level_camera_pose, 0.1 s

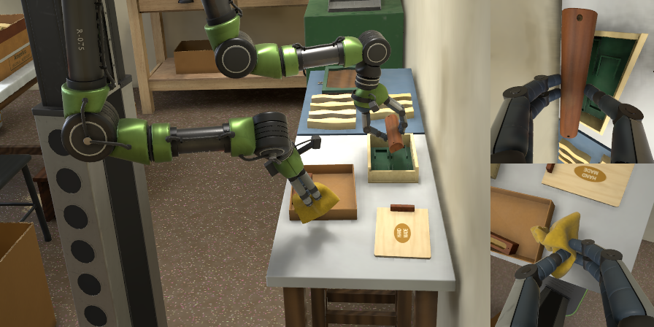R 92 716 1362, 44 89 14, 23 4 -97, 0, tips 0 -9 144, 12 3 146, -12 4 146. L 333 713 1690, 50 87 -4, -86 50 13, 29, tips 0 24 144, 12 -22 146, -12 -22 146. Base. Camera 826, -3 42 91, 100 7 0
R523679590544589514523504403000t500500500i500500500m500500500 L583678672550587496414550513029t500500500i500500500m500500500 B500500500

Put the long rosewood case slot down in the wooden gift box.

R522683589543589513495517402000t500527484i500478488m500478488 L587689678549587494414549515014t500473488i500522492m500523491
